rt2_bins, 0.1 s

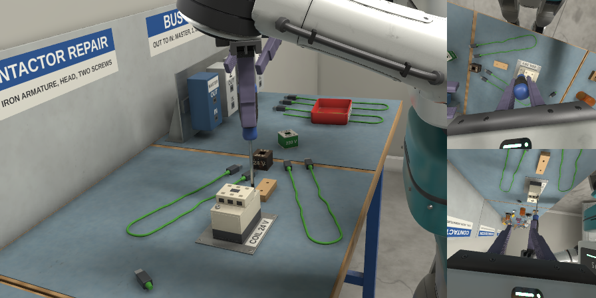R 431 -145 259, 17 89 -43, -98 19 0, 55. L 395 -1 209, 0 0 -100, -27 96 0, 29. Base. Camera 218 734 478, 27 -88 -40, -96 -26 -7

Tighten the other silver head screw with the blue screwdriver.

0 128 128 128 128 128 128 146 128 128 128 128 128 83 255 128 128 128
